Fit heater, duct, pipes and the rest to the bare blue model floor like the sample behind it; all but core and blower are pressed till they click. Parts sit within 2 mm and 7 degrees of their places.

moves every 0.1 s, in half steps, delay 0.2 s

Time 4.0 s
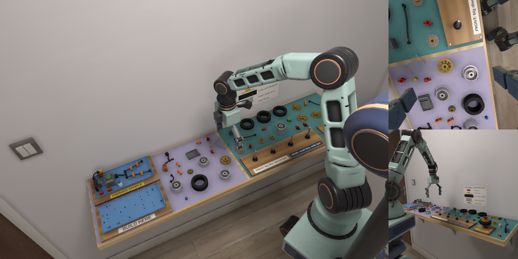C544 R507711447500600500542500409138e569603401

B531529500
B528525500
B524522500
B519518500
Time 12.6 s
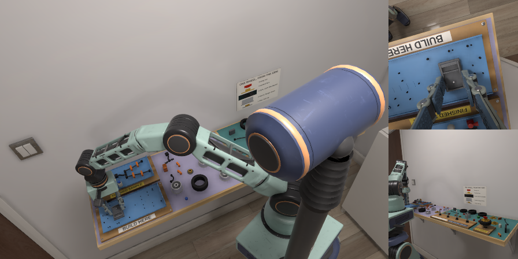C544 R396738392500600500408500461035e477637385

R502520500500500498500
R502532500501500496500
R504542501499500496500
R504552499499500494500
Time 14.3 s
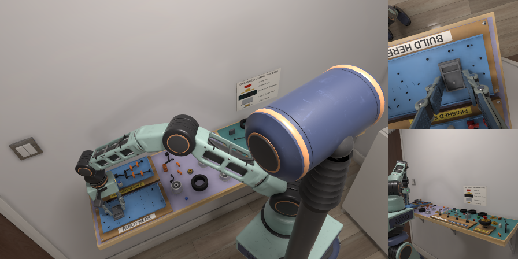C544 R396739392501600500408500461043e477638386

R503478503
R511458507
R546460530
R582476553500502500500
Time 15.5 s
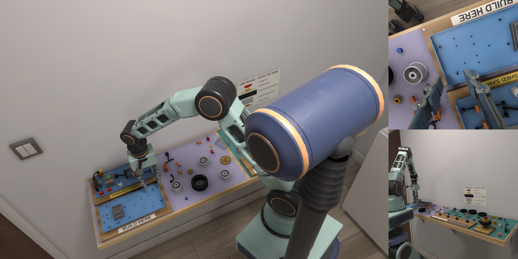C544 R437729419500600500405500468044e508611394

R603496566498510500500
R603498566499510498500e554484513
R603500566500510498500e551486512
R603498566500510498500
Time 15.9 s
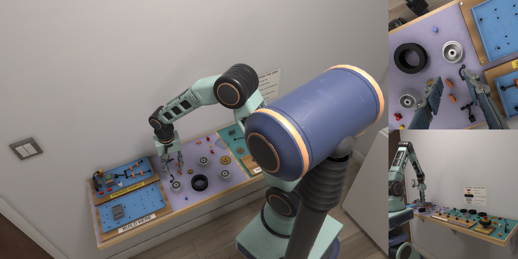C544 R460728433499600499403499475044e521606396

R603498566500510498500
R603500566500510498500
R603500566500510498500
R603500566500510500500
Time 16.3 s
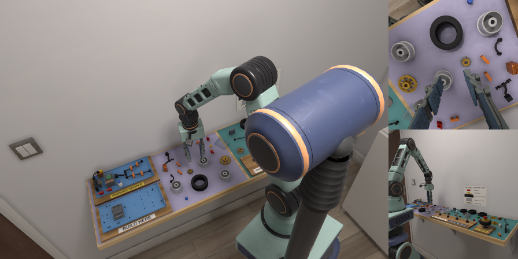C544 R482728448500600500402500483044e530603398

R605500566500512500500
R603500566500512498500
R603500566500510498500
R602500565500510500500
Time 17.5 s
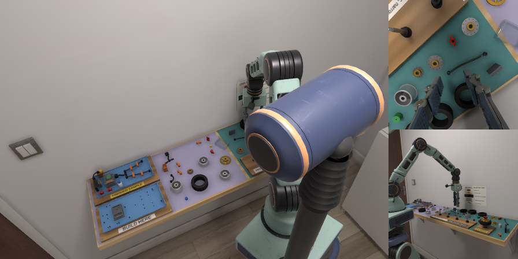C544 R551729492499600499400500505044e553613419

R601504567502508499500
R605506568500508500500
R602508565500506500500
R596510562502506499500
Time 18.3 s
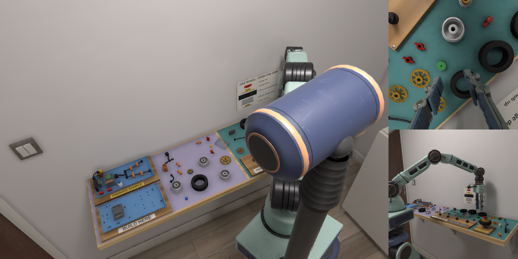C544 R592732518500600499401500515044e571637438

hold
hold
B500499500
B498496500
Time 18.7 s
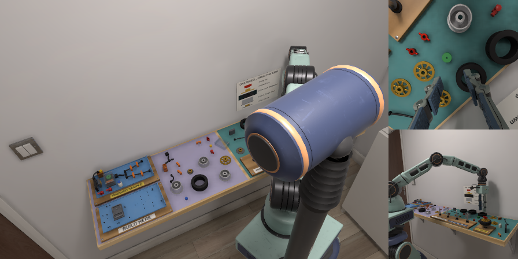C544 R594733520500600500401500514044e571638439

B496490500
B493482500
B491475500
B490471500
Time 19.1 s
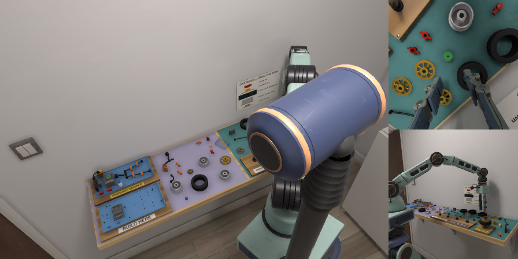C544 R597732521501600500401500514044e575637440

B489468500
B488467500
B488468500
B489471500
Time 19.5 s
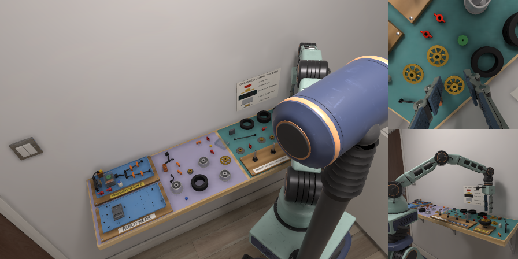C544 R609732527500600500401500514044e588637446

B491476500
B493482500
B496489500
hold
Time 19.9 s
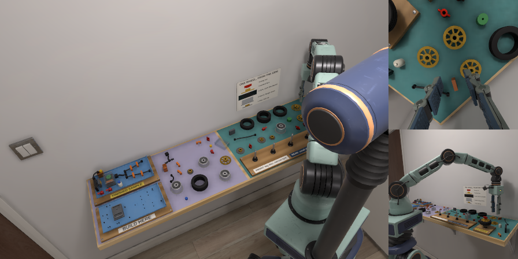C544 R621733532500600500401500514044e599638451

hold
hold
hold
hold
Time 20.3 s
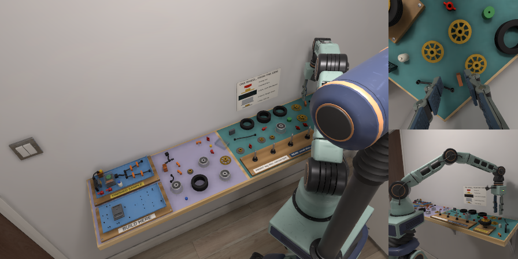C544 R623732532500600500401500514044e600638451

hold
R490502516
R482504531
R486506525
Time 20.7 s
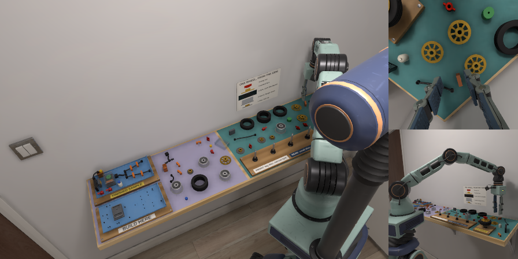C544 R622732533500600500401500515044e599639452

R496502509
hold
hold
R503514505500500502476
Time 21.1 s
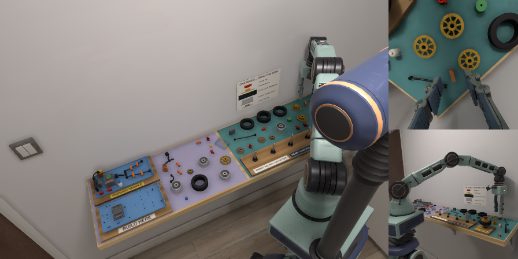C544 R620733537500600500401500514044e599642454

R508528510
R508540510500500500500
R504542507
R501534504
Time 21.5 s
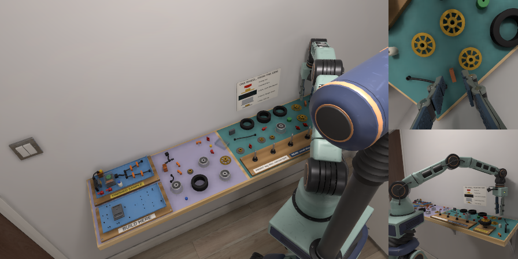C544 R621738538500600499401500514022e600647456

R502526500
R500512498
R500504500
hold
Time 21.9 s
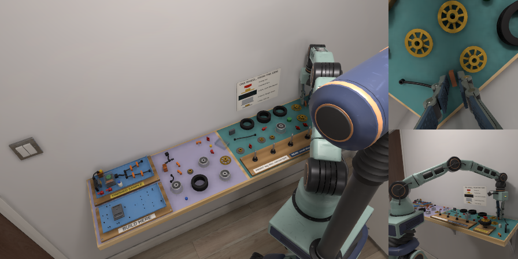C544 R622744538500600500401500514020e600649457

hold
R500500500500500500480
hold
hold
hold
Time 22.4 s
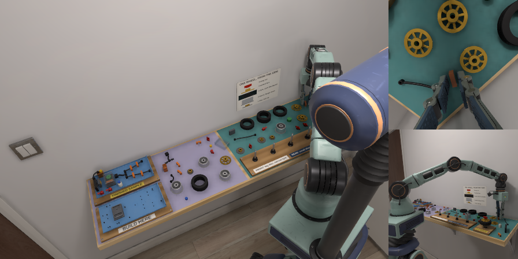C544 R622744539500600500401500514014e600649457

hold
hold
R500496500
R500472500
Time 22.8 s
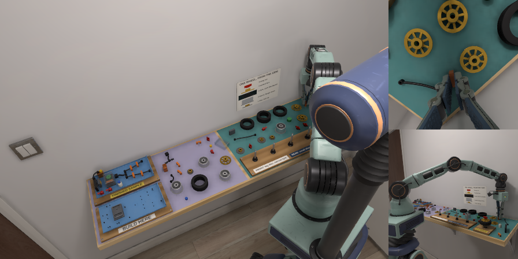C544 R622744539500600500401500514008e600649457

R498444500
R493414494
R481406483
R448430459500494500500
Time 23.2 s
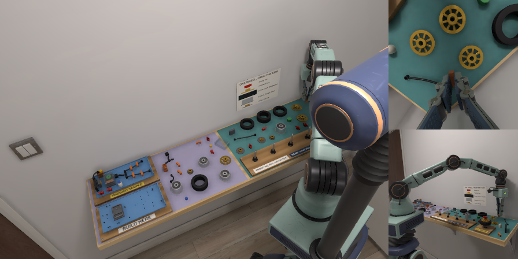C544 R621733538500600500401500514008e599644455

R414468436498486500500
R396488426498480500500
R393494425498476500500
R394496425498472501500
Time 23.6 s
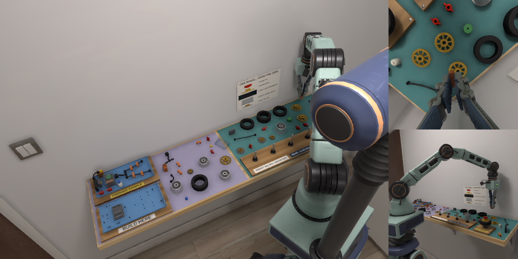C544 R605723527500600501400500506008e591625444

R396498428498470501500
R396498428498470501500
R396500428498468501500
R396500428498466500500
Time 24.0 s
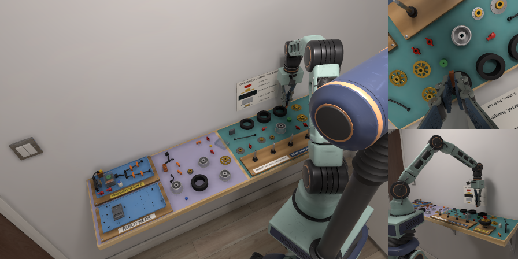C544 R582723511500600500401500484008e582613432

R396500428500464500500
R398500428500462502500
R398500426498462501500
R398502428498462500500
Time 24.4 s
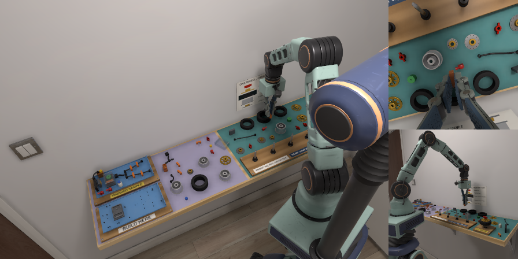C544 R559723495500600501409501458008e575606421

R398502428498462500500
R396502428498460501500
R396502426498460501500e482492479
R398502426500460502500
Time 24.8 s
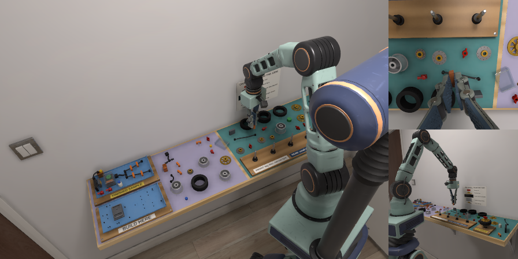C544 R537723479500600500426500433008e569603414

R398502428500460502500
R399504431500460500500
R399504431500460500500
R398504428498460501500
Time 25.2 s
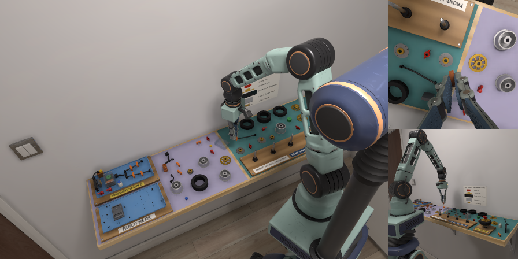C544 R514724462501600500449501414008e564602411

R396504428498460501500
R396504428500460502500
R396504428500462502500
R396506428500464502500
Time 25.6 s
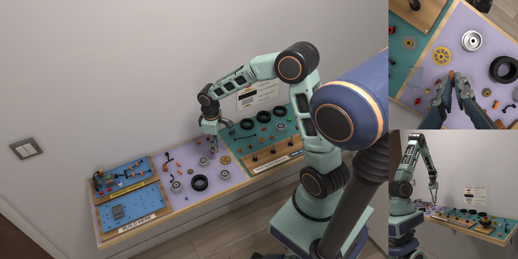C544 R492725446501600500478500403008e555605411

R398506428500464500500
R396506428500464500500
R396506428500466502500
R396508428500468502500e436540503
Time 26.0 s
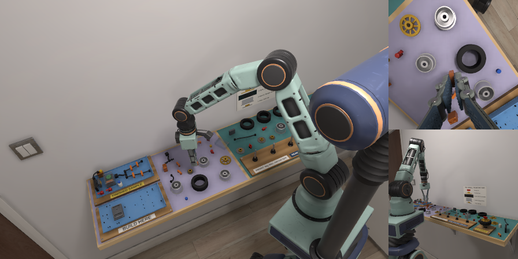C544 R469726430501600500505500400008e542611412

R396508428500470502500
R396508428500472502500
R398508428500474502500
R403510432500480502500
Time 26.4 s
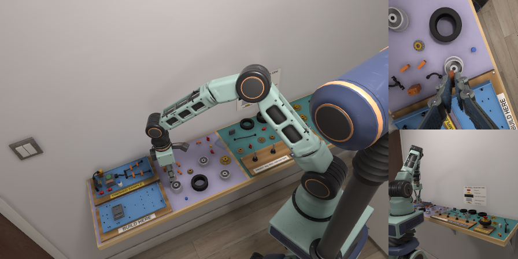C544 R447727414501600500527500404008e526621411

R414512440500484502500
R435514454
R458512469
R480506487
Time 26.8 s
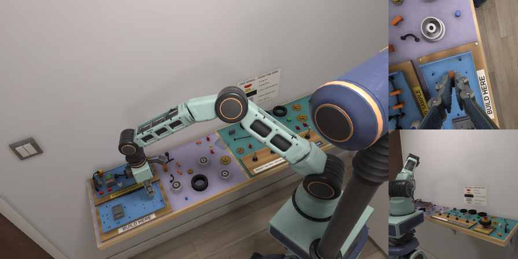C544 R428730401501600500539499408008e511633405

R495502497
hold
hold
B500501500
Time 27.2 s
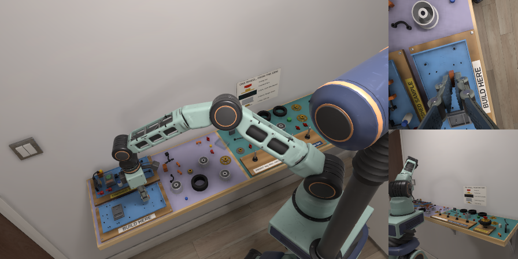C544 R426731399500600500539500408008e510635404

B502504500
B504511500
B506518500
B509525500
R498500500 B511529500
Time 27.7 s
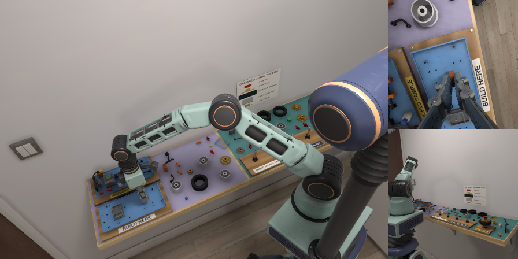C544 R423731398500600500539500408008e506635402

B511532501
B511533501
B511531500
B510528500
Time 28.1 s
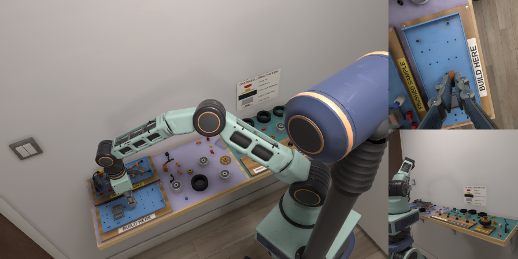C544 R410731392500600500539499408008e492635396

B509524500
B506517500
B504510500
hold
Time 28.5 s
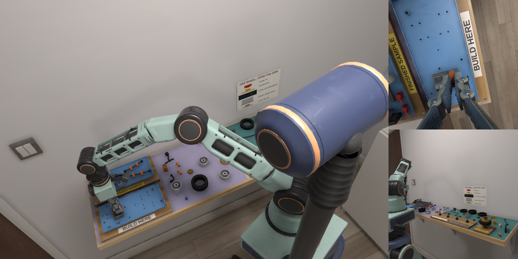C544 R399731387501600500539500408008e482635391

hold
hold
hold
hold
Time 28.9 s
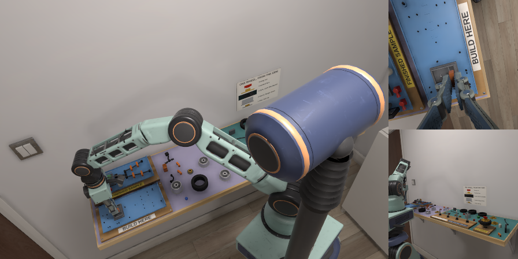C544 R397731387500600500539500408008e481635391

R504514499
R508524500
R508520500
hold
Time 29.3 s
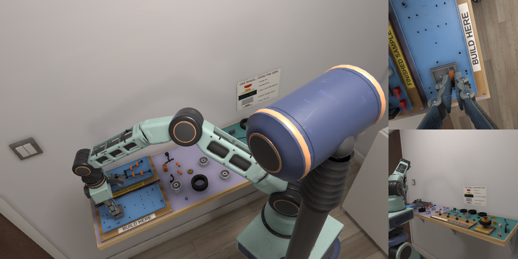C544 R398733386500600500539500408008e481635391

hold
hold
R496502501
R492502500
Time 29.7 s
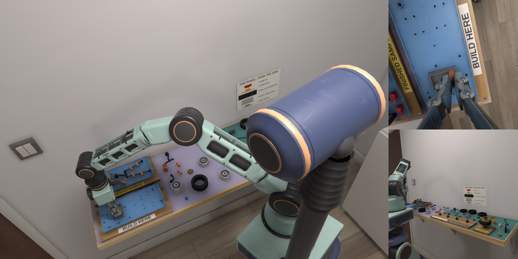C544 R399734386500600500539500408008e481635392

R494506501
R498508501
R500508500
R502506500
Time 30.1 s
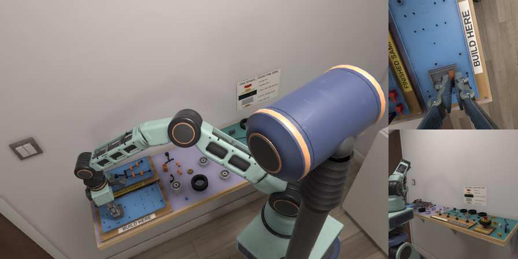C544 R397735387500600500539500408008e480637391

R502504500
R504504501
R500502502
R498500501
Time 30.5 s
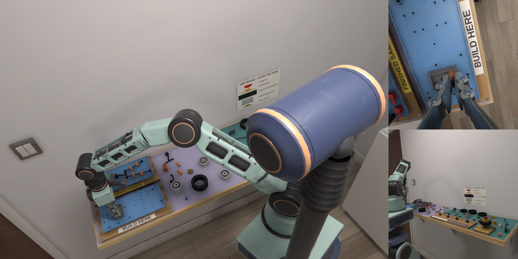C544 R398736387500600500539500408008e480637392

R496500499
R497500495
R501502496
R502504499
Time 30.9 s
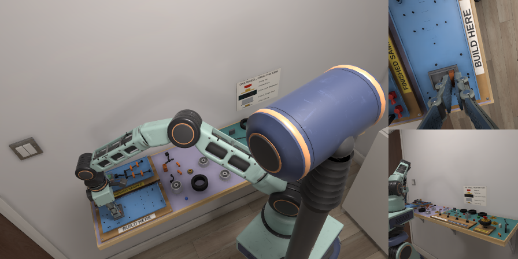C544 R397736387501600500539500408008e480637391

R502504500
R500506500
hold
hold
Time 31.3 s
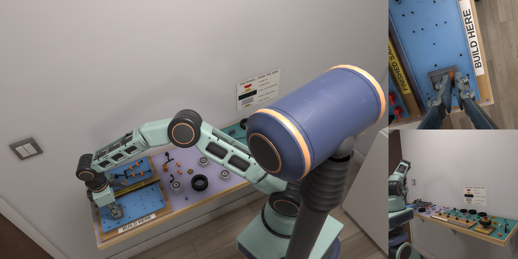C544 R398737387500600500539500408008e480637392

R500500500
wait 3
R500500500500500500510
R500500500500500500508
hold
hold
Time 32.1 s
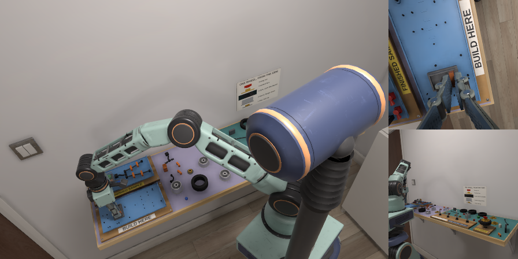C544 R398737387500600500539500408016e480637392

R500492500
R501472502
R520458513500502500500
R557464536500508500500
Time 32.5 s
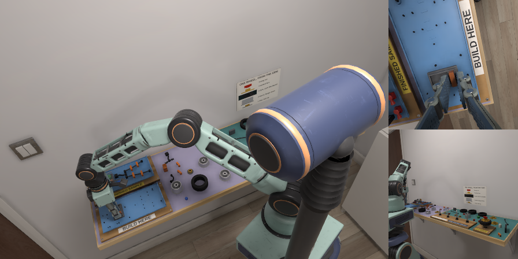C544 R398735387500600500539500408016e481636391

R589478556500514500500
R602486565500520500500
R605492566500526500500
R604494564499530498500
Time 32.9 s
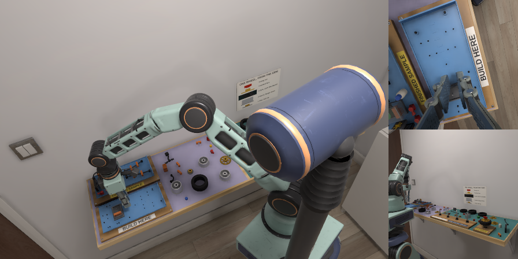C544 R414729398499600500530500404016e495622396

R605496566499534498500
R602496564500534498500
R603498566500536498500
R605498566500538498500
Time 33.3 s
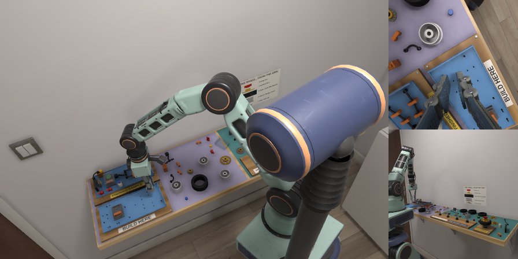C544 R437728412499600500506500400016e511611398

R603498566499538498500
R604498564499540498500
R603500566500542498500
R604500564500542498500
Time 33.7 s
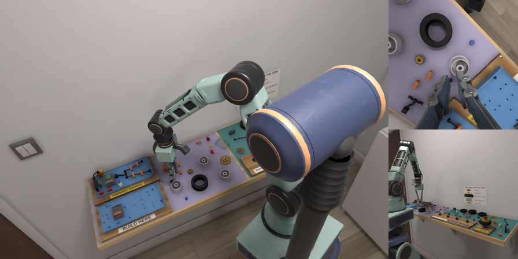C544 R460727427500600499477499403016e524605397

R602500565500544498500
R602500565500544498500
R603502566500544500500
R603500566500544500500
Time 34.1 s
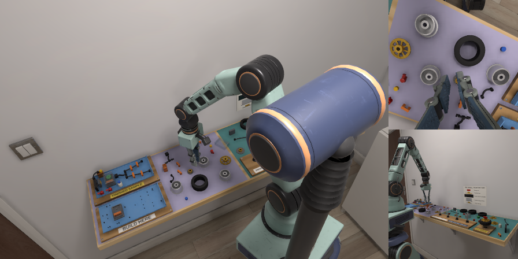C544 R482728441500600499446499416016e533602396

R604500564500544498500
R602502565500546498500e531502516
R603502566500546498500e530504522
R603502566500544498500e525506523
